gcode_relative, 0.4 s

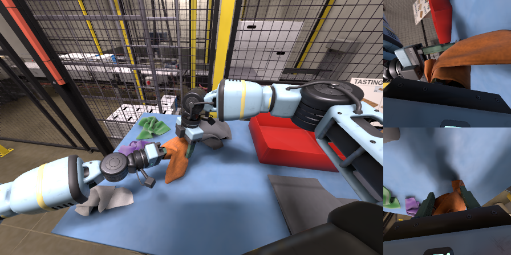R 532 -74 119, -7 23 -97, -95 -31 0, 62. L 524 -48 139, 31 -93 -20, 34 30 -89, 8. Base. Head -14 40. Camera 197 -21 517, 74 -19 -65, -25 -97 0

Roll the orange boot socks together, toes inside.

T1 G91 G1 X0.0 Y0.0 Z0.0 A0.0 B0.0 C0.0 S50.2
T2 G91 G1 X0.0 Y0.0 Z0.0 A0.0 B0.0 C0.0 S9.0
